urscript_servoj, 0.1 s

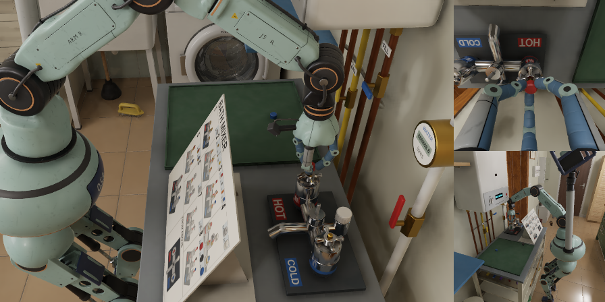R joints 12 38 75 3 56 -74, 581 -120 162, 4 1 -100, 49 87 3, 16, tips 0 -14 146, 16 9 146, -14 8 146. Torso joints 269. Base. Camera 349 -807 827, 4 75 -66, 100 -6 0
servoj([0.2069, 0.6714, 1.3174, 0.0557, 0.9761, -1.2984])
rq_move(226)
set_thumb([0.000, -0.014, 0.146])
set_index([0.016, 0.009, 0.146])
set_middle([-0.014, 0.008, 0.146])
set_torso([0.269])
set_base([0.000, 0.000, 0.0000])

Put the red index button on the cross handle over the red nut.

servoj([0.2052, 0.6852, 1.3216, 0.0559, 0.9579, -1.2977])
rq_move(253)
set_thumb([0.000, -0.002, 0.140])
set_index([0.000, 0.000, 0.138])
set_middle([0.003, 0.000, 0.136])
